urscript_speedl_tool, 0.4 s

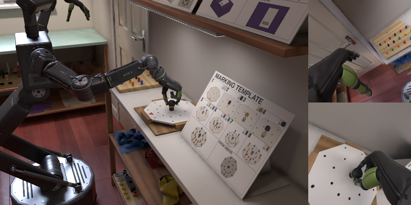R 82 612 1309, -1 100 -1, 100 1 6, 16, tips 13 25 125, 16 68 125, 6 45 70, -10 42 62, -22 41 56. L -446 342 1885, 0 100 0, -92 0 -38, 96, tips 15 12 123, 21 -106 124, 4 -106 125, -13 -107 122, -28 -104 102. Base. Camera 685, 0 42 91, 100 0 0

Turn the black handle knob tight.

speedl(in_tool([0.001, 0.000, -0.001, 0.00, 0.00, 0.00]), a=5) # right
rq_move(195) # right
set_thumb([-0.021, -0.039, 0.008]) # right
set_index([0.011, 0.039, 0.008]) # right
set_middle([0.000, 0.000, 0.000]) # right
set_ring([0.000, 0.000, 0.000]) # right
set_little([0.000, 0.000, 0.000]) # right
speedl(in_tool([-0.001, 0.000, 0.000, 0.00, 0.00, 0.00]), a=5) # left
rq_move(0) # left
set_thumb([0.000, 0.000, 0.000]) # left
set_index([0.000, 0.000, 0.000]) # left
set_middle([0.000, 0.000, 0.000]) # left
set_ring([0.000, 0.000, 0.000]) # left
set_little([0.000, 0.000, 0.000]) # left
set_base([0.000, 0.000, 0.000])
